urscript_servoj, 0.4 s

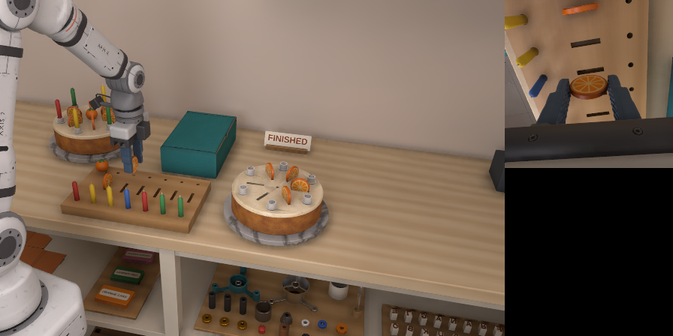R joints 1 15 119 0 46 -98, 490 -7 105, 0 0 -100, 99 13 0, 41. Torso joints 472. Base. Camera -398 -674 752, 80 32 -52, 39 -92 4
servoj([0.0160, 0.2600, 2.0828, 0.0002, 0.8011, -1.7127])
rq_move(159)
set_torso([0.472])
set_base([0.000, 0.000, 0.0000])

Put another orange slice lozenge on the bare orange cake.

servoj([0.1814, 0.2530, 1.9982, 0.0027, 0.8947, -1.7733])
rq_move(161)
